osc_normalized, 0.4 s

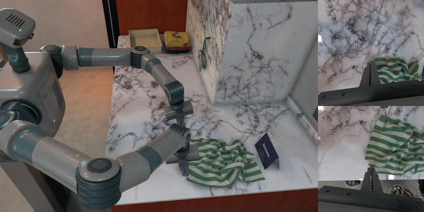R 683 -245 79, 17 5 -98, 99 -3 17, 4. L 701 -9 79, 20 -3 -98, 97 17 19, 2. Base. Camera 548 -807 959, 3 75 -66, 100 -5 -1

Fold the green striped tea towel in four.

[-0.052, 0.088, 0.244, 0.035, -0.150, 0.042, 0.92, -0.141, 0.199, 0.241, -0.026, -0.149, -0.225, 1.00, 0.000, 0.000, 0.000]
